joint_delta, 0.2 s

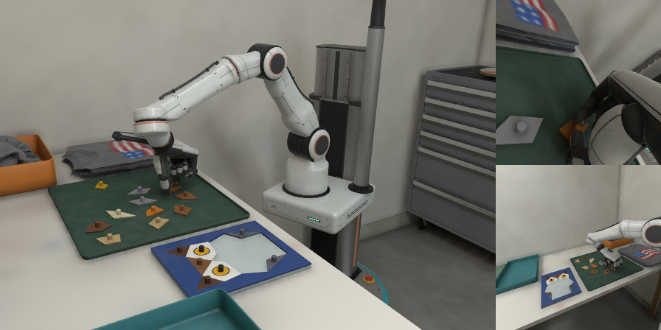R joints 12 30 82 -67 128 103, 520 -200 6, -5 -1 -100, -93 -35 5, 0, tips 24 51 154, 26 80 156, 9 62 95, -14 58 84, -30 58 76. Torso joints 299. Base. Camera 1448 772 575, -75 -56 -35, -60 80 1

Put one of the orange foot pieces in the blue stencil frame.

R500495495489516486500t500503499i501498498m500501497r500501497l501500499
